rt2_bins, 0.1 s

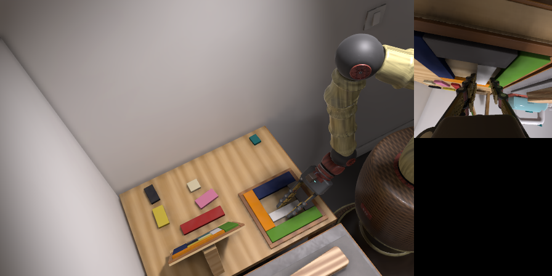R 473 -89 37, 76 12 -64, -28 95 -15, 33. Base. Camera 760 414 1239, -8 -61 -79, -94 31 -14

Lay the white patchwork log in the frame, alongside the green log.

0 128 128 128 129 129 128 162 128 128 128
